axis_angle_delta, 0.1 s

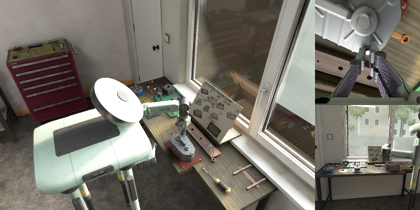R 606 209 98, 0 0 -100, -40 92 0, 7. Base. Camera -6 -764 1209, 32 73 -60, 90 -43 -4

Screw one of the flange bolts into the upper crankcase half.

position: 0.0 0.0 0.0; rotation: 0.00 0.00 -1.00 15.2; gripper: 0.5
base: 0.0 0.0 0.0
